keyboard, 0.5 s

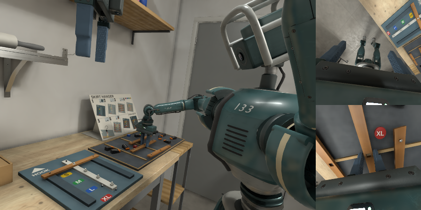R -28 397 1035, 0 100 1, -87 0 49, 25. L -125 -30 351, 0 100 0, -9 0 100, 110. Base. Camera 425, 2 15 99, 99 -13 0

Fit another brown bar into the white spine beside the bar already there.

R> a1 r18 s1 x13
